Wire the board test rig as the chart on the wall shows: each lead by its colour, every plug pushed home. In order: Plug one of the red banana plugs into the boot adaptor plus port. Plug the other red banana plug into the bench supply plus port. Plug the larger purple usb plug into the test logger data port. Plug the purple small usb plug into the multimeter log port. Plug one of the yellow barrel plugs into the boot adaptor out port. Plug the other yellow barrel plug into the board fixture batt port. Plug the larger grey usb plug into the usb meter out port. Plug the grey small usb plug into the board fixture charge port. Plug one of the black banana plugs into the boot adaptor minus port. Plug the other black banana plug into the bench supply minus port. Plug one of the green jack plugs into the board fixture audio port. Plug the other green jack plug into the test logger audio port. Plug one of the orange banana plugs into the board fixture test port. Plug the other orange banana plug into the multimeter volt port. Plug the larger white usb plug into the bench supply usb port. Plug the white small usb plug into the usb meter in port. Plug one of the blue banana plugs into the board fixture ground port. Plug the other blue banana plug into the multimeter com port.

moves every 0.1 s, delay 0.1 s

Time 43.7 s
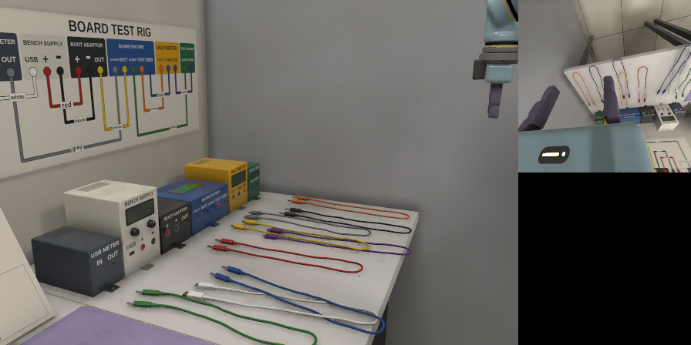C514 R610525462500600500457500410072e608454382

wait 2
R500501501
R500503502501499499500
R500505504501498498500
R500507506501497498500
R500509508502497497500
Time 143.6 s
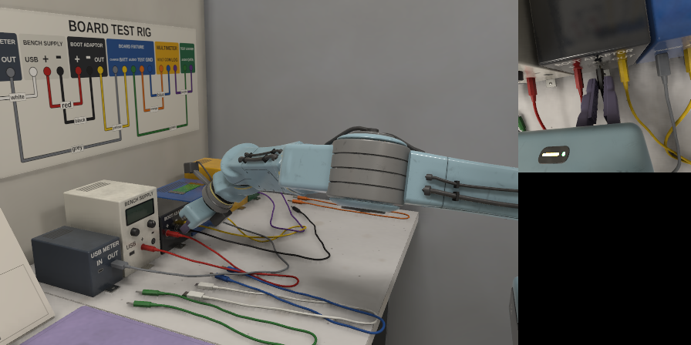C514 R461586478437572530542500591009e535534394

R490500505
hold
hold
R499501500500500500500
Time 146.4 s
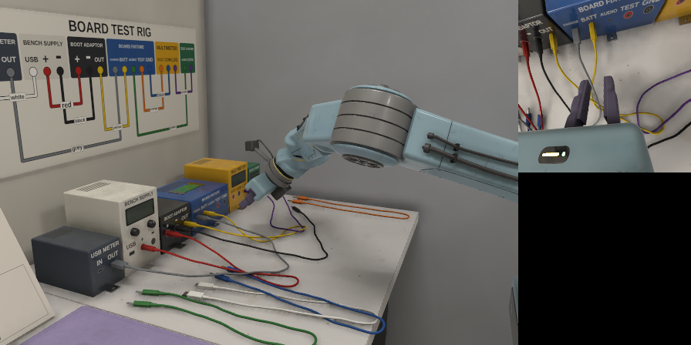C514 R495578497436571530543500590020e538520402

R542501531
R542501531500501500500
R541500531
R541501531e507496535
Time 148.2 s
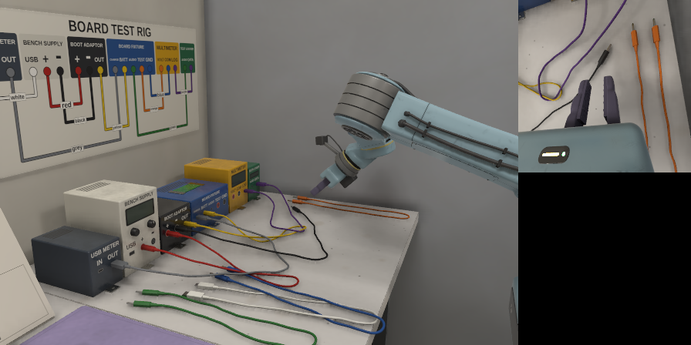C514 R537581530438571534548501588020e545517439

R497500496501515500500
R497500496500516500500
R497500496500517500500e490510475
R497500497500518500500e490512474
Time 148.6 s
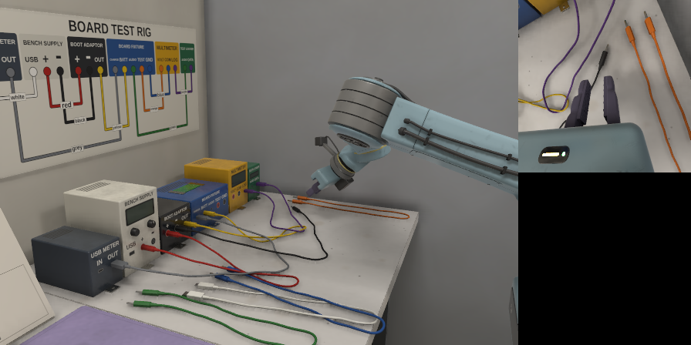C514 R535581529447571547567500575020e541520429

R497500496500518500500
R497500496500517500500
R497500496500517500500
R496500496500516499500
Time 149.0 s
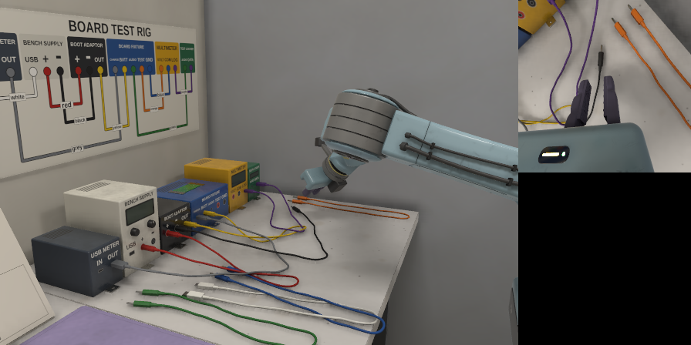C514 R534581527459571558582500557020e539523421

R497500496500513499500
R497500496500509500500
R497500496
R498500497
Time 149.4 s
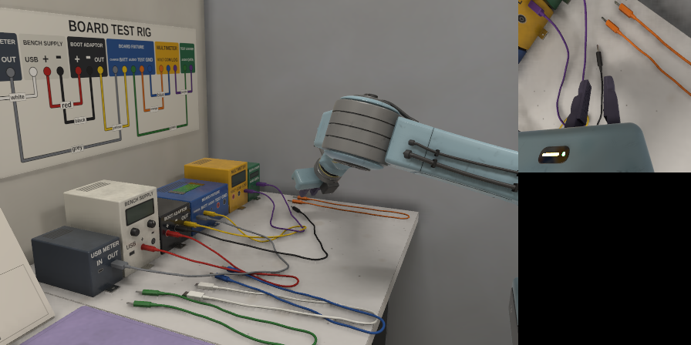C514 R533581526472571565592500539020e537524414

hold
hold
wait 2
R496508508
R493516516
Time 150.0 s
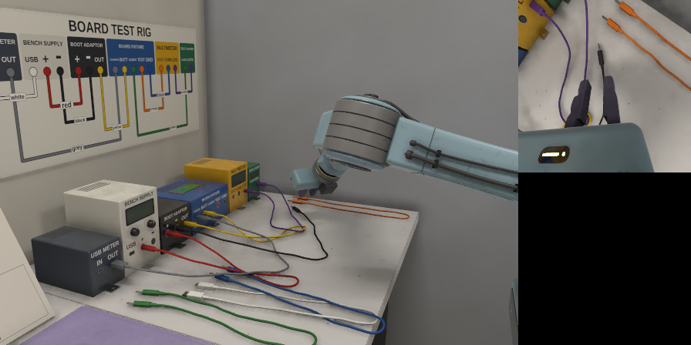C514 R532581525472571565592500540020e537525415

R493520519e497520518
R493519517
R493520515
R494519513
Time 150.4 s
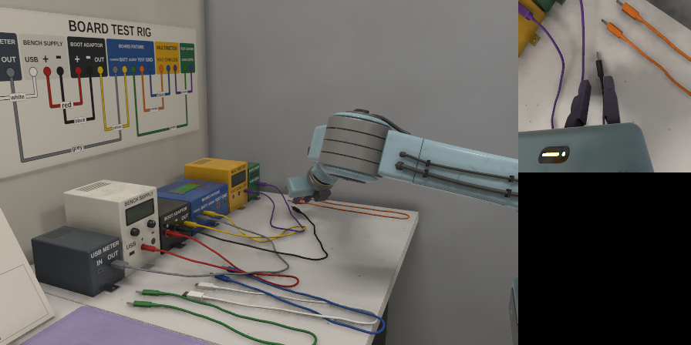C514 R529590533472571565592500539020e536533422

R496513508
R498508504
R499503502
R500501501
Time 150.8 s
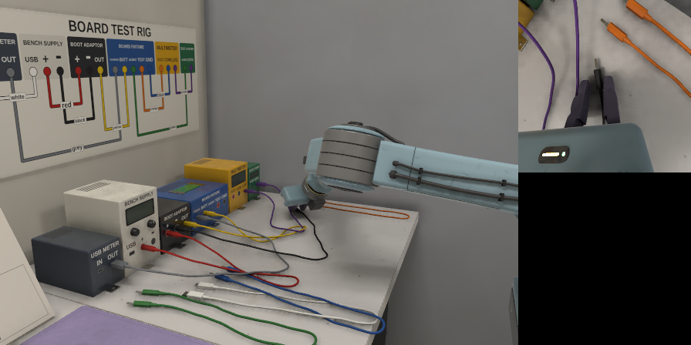C514 R527595536472571565592500539020e536536425

hold
hold
R500500500500500500479
hold
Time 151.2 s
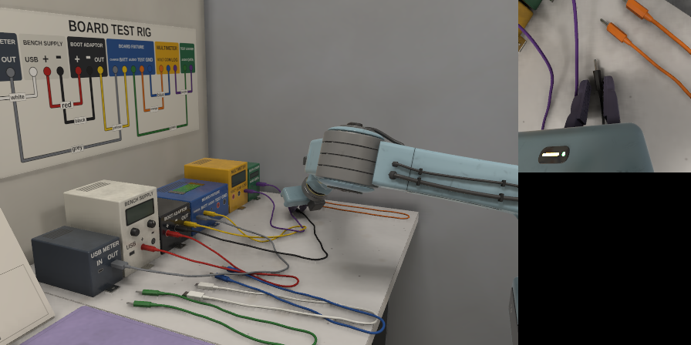C514 R527595536472571565592500539019e536536425

hold
hold
hold
hold
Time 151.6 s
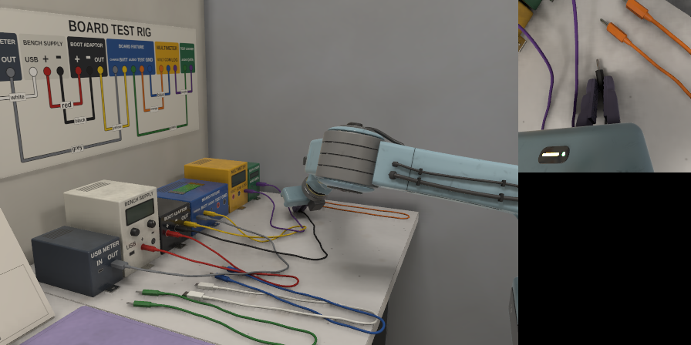C514 R527595536472571565592500539010e536536425

hold
hold
R499491498
R497482496
R494472491
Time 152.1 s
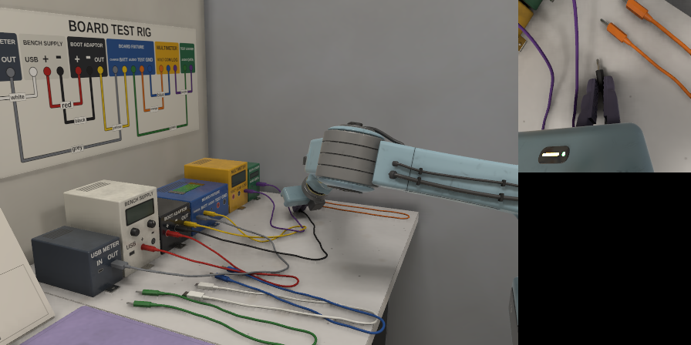C514 R527594536472571565592500539009e536535425

R489469486e501481482
R481473475
R473482466500499500500
R468491460501494500500
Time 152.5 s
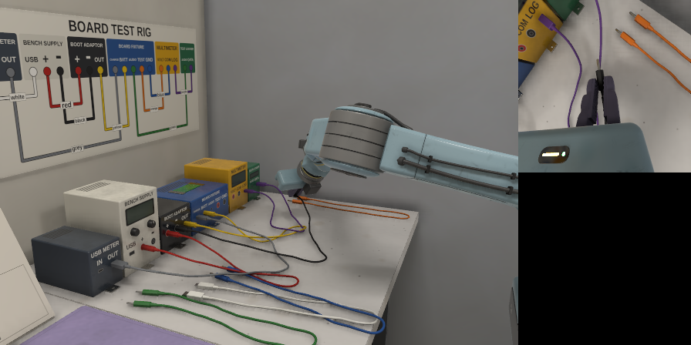C514 R522582530472571564592500540009e537527417

R467497459500490499500e499499465
R467500458500488499500e500500468
R467501458500488500500e502498469
R467500458500488501500e503497471
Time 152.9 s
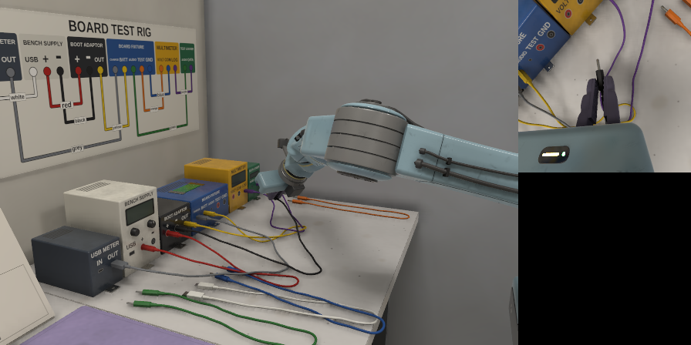C514 R506580510463571560585499553009e537525399

R467500458500488500500e504497471
R467500458500488500500e504498474
R467500458499488500500e504500476
R467500458499488500500
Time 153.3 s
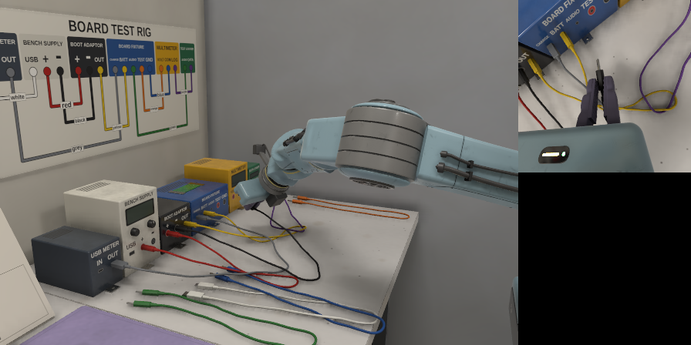C514 R492580491453571552574500567009e538524387

R467501458500488500500
R467500458500488500500
R467500457500488500500
R467500458500488500500e504504483
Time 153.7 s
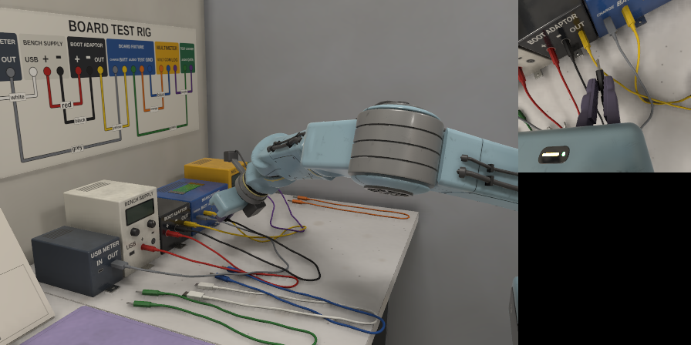C514 R479580475445571544563500578009e540524380

R468502460500488500500e502506487
R470507468500489500500e500508493
R475511480500491501500
R482513491500494501500
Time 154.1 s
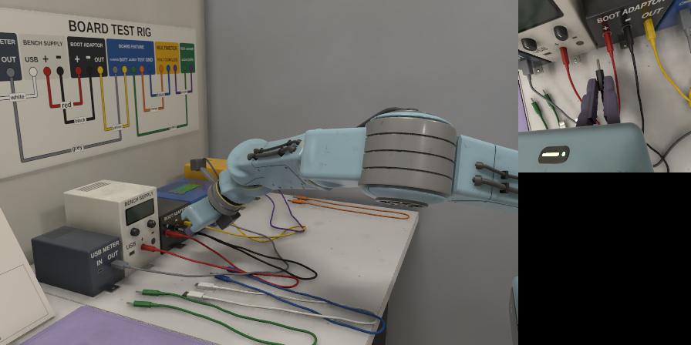C514 R464582457438571533547499588009e540527375

R490511498
R495508500
R497504500
hold
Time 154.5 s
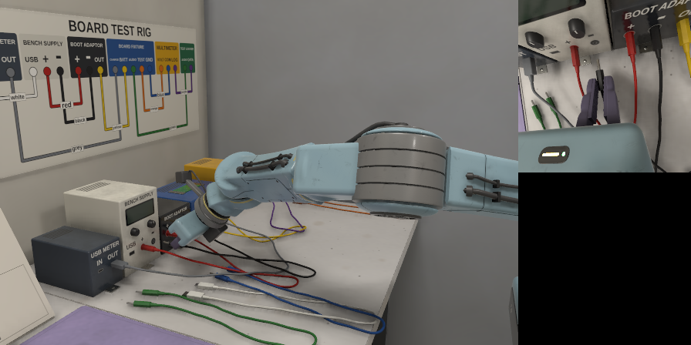C514 R460586456436571531543500590009e539530377

hold
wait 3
R495501503
R491501505
R490501505
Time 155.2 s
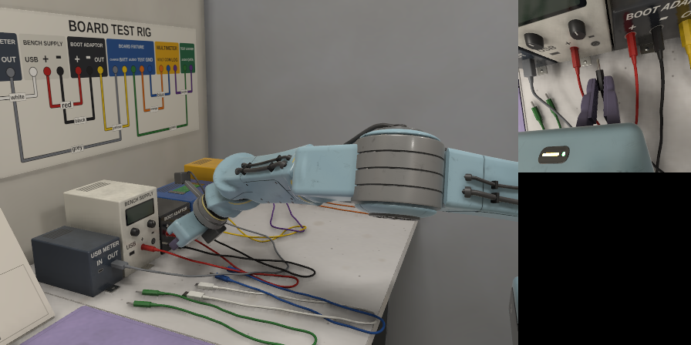C514 R458586457436571531544500590009e539531379

R492500503
R493500503
R493500504
R492500504
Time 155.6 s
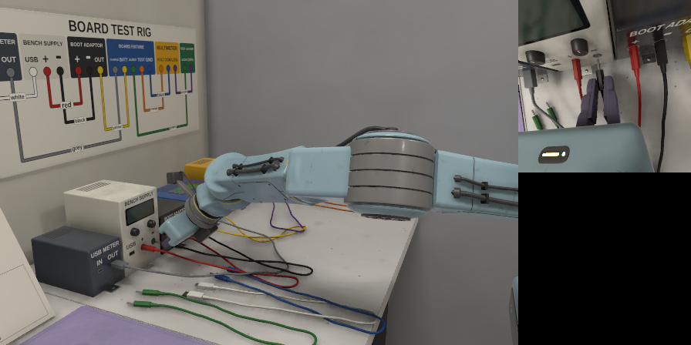C514 R455586459436571531544500590009e538532382

R491499504
R491500504
R490500505
R491500504
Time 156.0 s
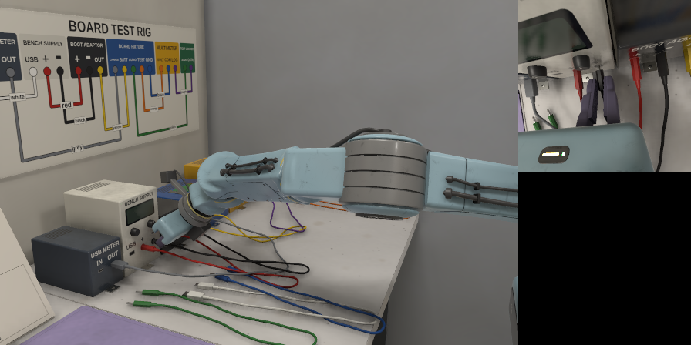C514 R452586460437571531543500590009e537533384

R490500505
hold
hold
R499501500500500500500
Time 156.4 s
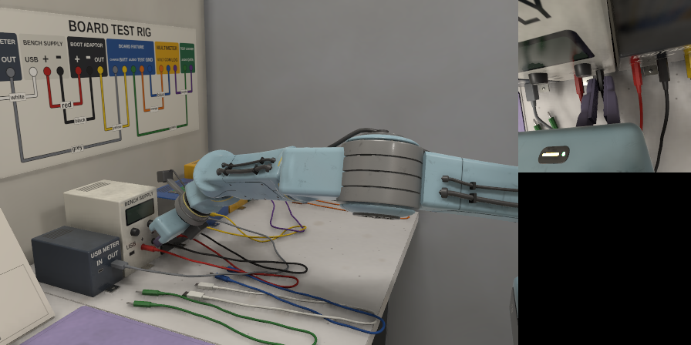C514 R451586460437572530543500590009e536533386

hold
hold
hold
hold
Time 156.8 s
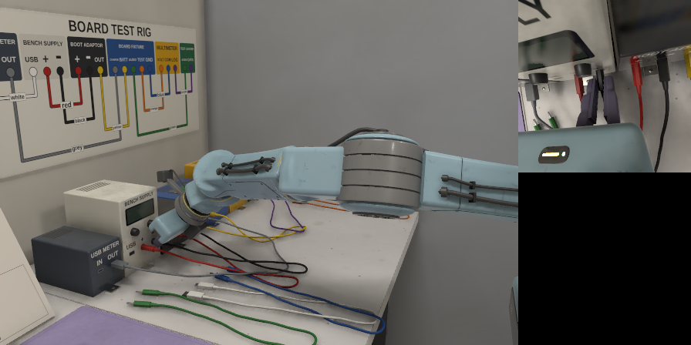C514 R451586460437572530543500590009e536533386

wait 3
R500500500500500500510
R500501500500500500508
hold
hold
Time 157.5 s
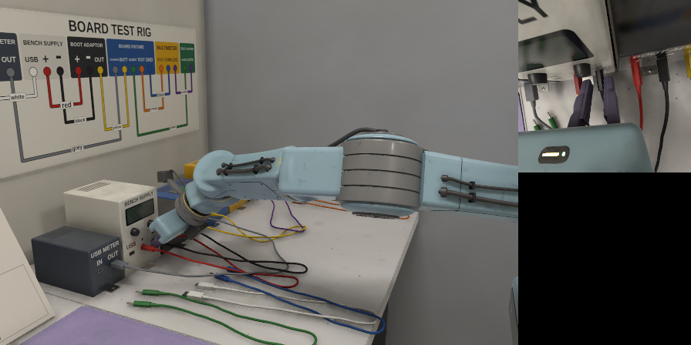C514 R451587460437572530543500590017e536533386

hold
R501496499500500501500
R505490499500501502500
R511484493500498501500
R518481483500494500503
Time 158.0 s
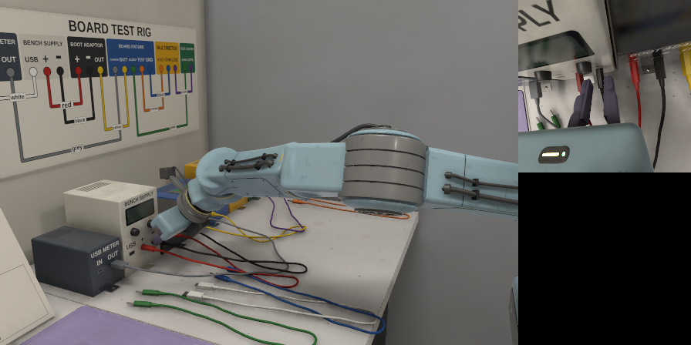C514 R453583459436571530542500591017e538529383

R521484471500491500500
R521492460500489500500e515482468
R520499453500488499500
R519501450500488499500
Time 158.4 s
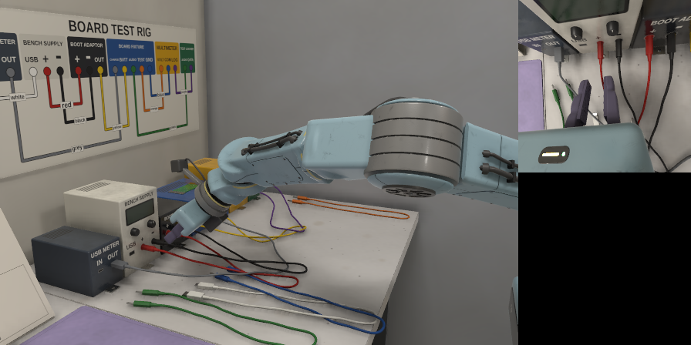C514 R462578443432571520528500596020e544521370

R516503455500489500500
R511506462500491500500
R504507475500493499500
R499507487
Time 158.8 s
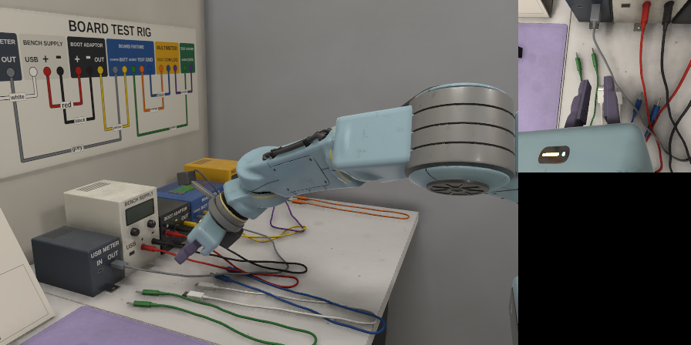C514 R467580427430571510514500599021e550518361

R497505496500498500500
hold
R500500500500500500500
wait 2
R498501501
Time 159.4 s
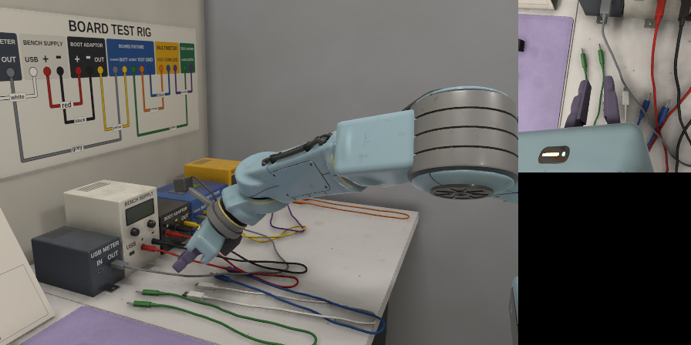C514 R466581426430571509513500599020e549518361

R491508502e494511503
R484515502e490519506
R481519503
R481519503
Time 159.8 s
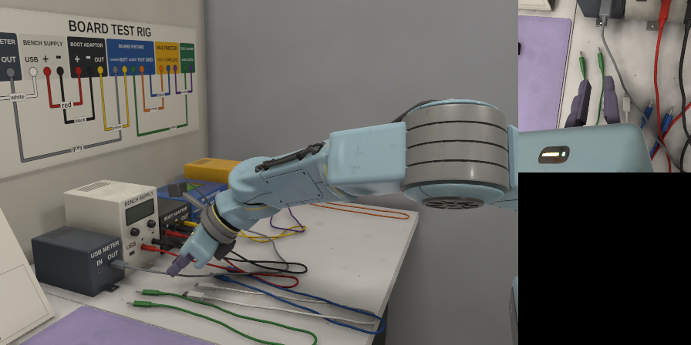C514 R463585426430571509513500599020e547522362

R483520502
R486520502
R491514501
R495508501
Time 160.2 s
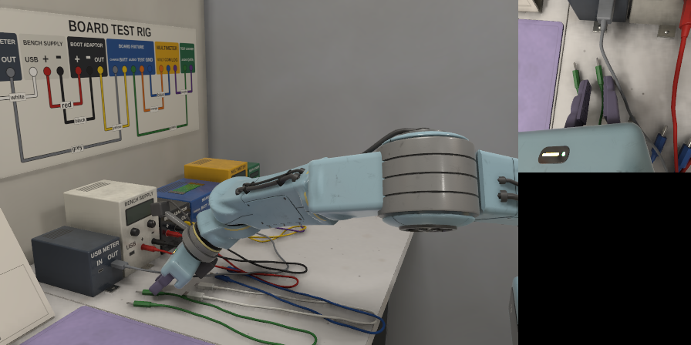C514 R455594428430571509513500599020e543531367

hold
hold
R500500500500500500479
hold
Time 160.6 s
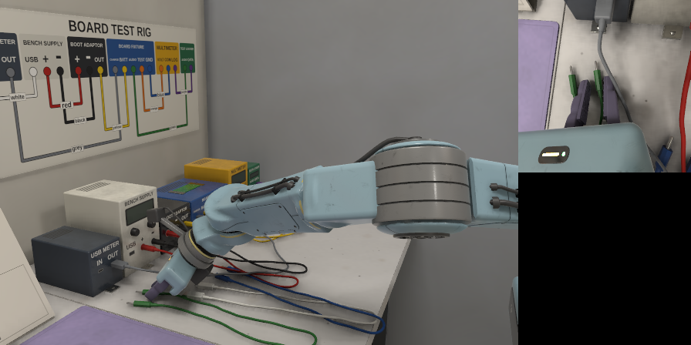C514 R454595428430571509513500599020e542532367

hold
hold
hold
hold
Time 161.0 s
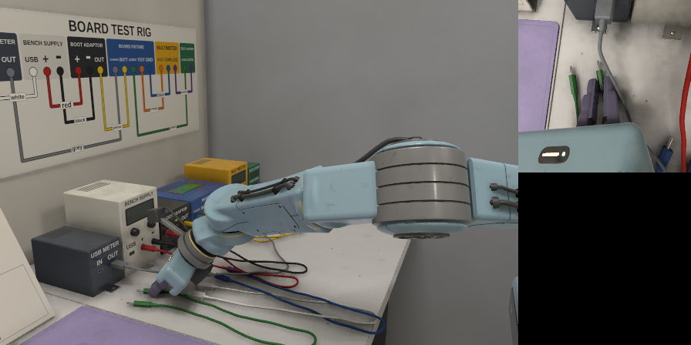C514 R454595428430571509513500599009e542532367

hold
hold
R500491500
R501481500
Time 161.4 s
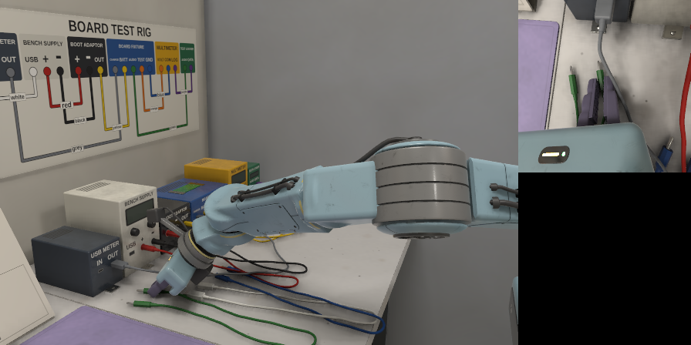C514 R454594428430571509513500599008e542531367

R503471504
R504467511500501500500e504480504
R510473524500503500500e501484509
R516484536500504500500e498487515
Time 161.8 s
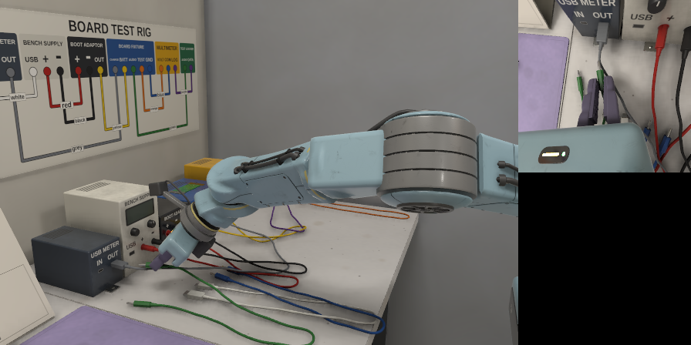C514 R455583431430571510514500599008e544525368

R518492544500505500500e496491520
R519497545500506500500e494495522
R519500544500506500500e494497522
R520500545500505500500e494498523
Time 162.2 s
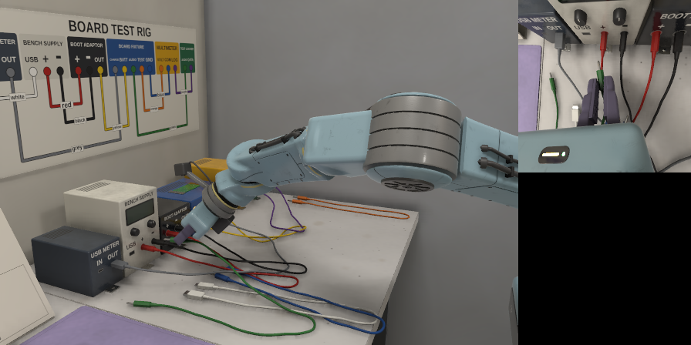C514 R463580450431571515522500598008e542521376

R520500546500505500500e494499525
R519500544500505500500
R520500545500506500500
R520500546500506500500
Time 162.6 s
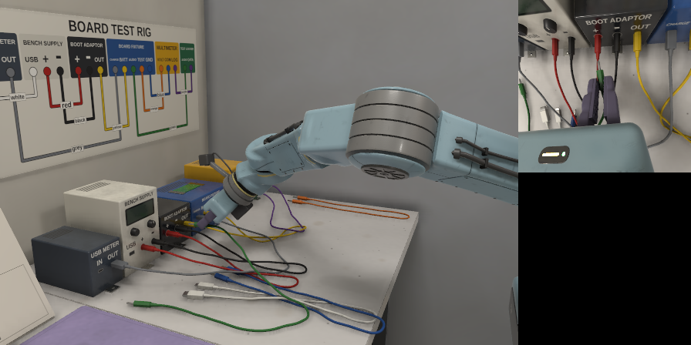C514 R472580469433571521529500596008e540520387

R520500545500505500500e496501530
R519500545500505500500e496504530
R519500545500505500500
R518501544500505500500
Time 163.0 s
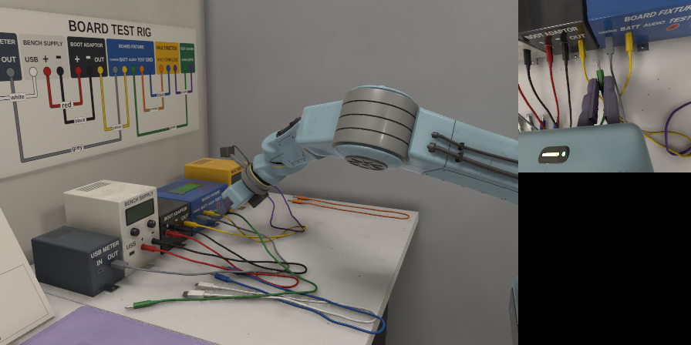C514 R481580489434571526537500593008e538520400

R513506539500505500500
R506512531500504500500
R499513519500503500500
R497511510
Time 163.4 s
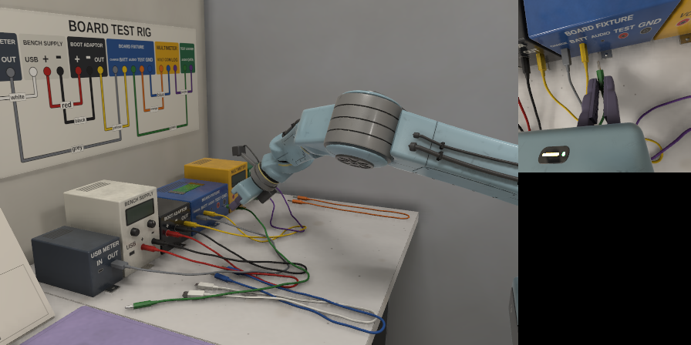C514 R485583505436571530543500590008e538522413

R497508504
R498504502
hold
hold
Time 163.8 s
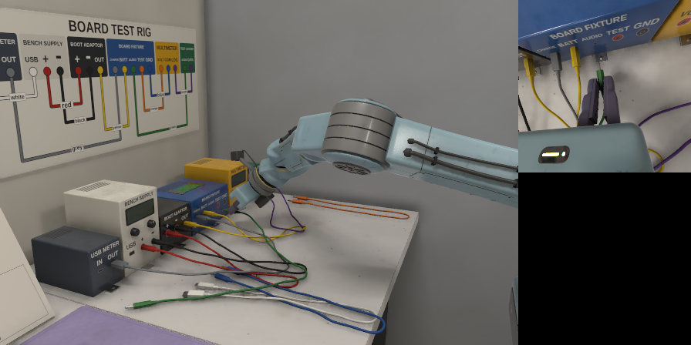C514 R484586507437571531544500590008e537526416

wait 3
R495500502
R489501504
R489501505500501500500
R491500504e499506504
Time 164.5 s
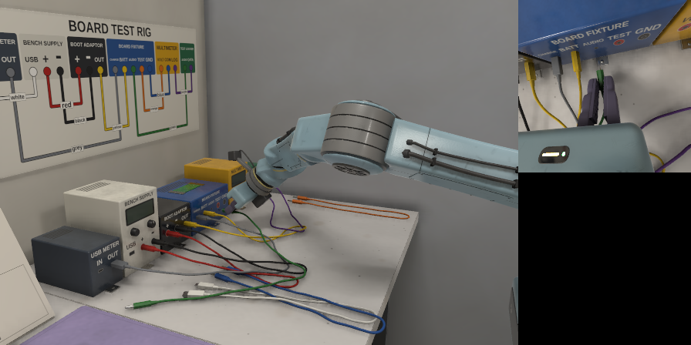C514 R481586508437571531544500590008e537527417

R493499504e499506504
R493500504e499505506
R492500504e499506506
R491500504e500504506
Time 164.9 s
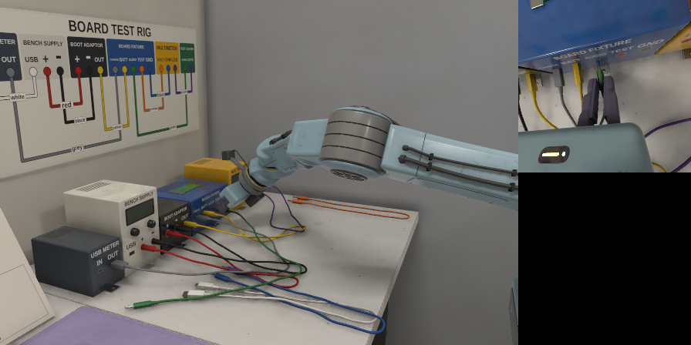C514 R478586509437571531545500590008e536529419

R491500504e500504506
R492500504
R491500504
R490500505
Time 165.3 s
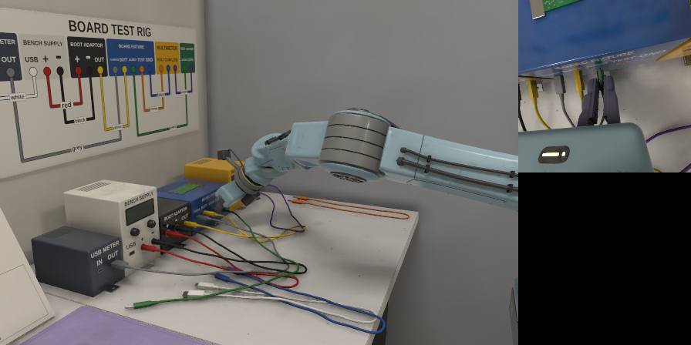C514 R475586510437572531544500590008e537531421

hold
hold
R499501501500500500500
hold
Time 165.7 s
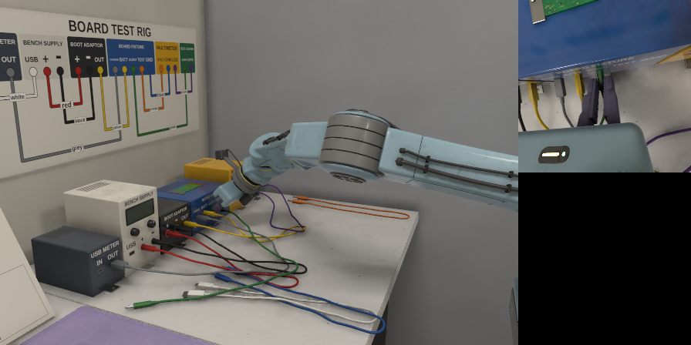C514 R475586511438572530544500590008e537531422

hold
hold
R500500500
hold
hold
